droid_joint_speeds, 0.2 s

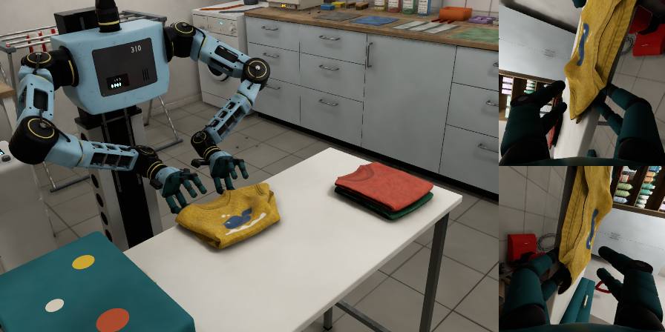R joints 70 32 -119 113 -21 -79 103, 513 -64 34, 95 14 -29, 25 26 93, 46, tips 19 -31 131, 19 31 131, -19 31 131, -19 -31 131. L joints 61 38 -114 110 -37 -72 133, 513 80 25, 96 -20 -20, -25 -25 -93, 46, tips 19 31 131, 19 -31 131, -19 -31 131, -19 32 131. Torso joints 661. Base. Camera 1433 -609 688, -69 56 -47, 65 75 -6

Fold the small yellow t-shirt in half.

[-0.02, -0.01, -0.01, -0.02, -0.02, 0.01, 0.01, 0.64, 0.000, 0.026, 0.000, 0.000, -0.027, 0.000, 0.000, -0.027, 0.000, 0.000, 0.028, 0.000, -0.02, -0.01, 0.00, -0.03, -0.01, 0.00, 0.02, 0.64, 0.000, -0.026, 0.000, 0.000, 0.028, 0.000, 0.000, 0.025, 0.000, 0.000, -0.025, 0.000, 0.000, 0.000, 0.000, 0.00]
